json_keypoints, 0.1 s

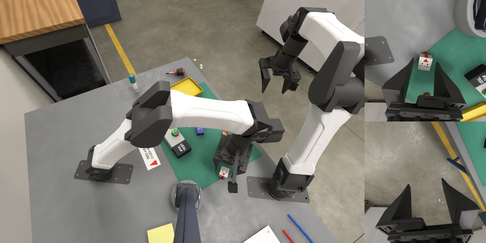R 398 -296 114, 0 3 -100, -7 100 3, 75. L 91 -117 37, -9 4 -100, 32 95 1, 52. Camera -92 7 631, 52 5 -85, 10 -100 0
{"right": {"points": [398.3, -299.4, 234.1, 401.0, -343.4, 112.8, 394.5, -248.7, 115.5]}, "left": {"points": [102.2, -121.8, 156.8, 102.8, -83.0, 37.7, 79.7, -151.2, 37.1]}}

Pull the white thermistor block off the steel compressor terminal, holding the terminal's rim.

{"left": {"points": [102.3, -122.4, 155.1, 102.7, -83.7, 35.9, 79.7, -151.9, 35.4]}}
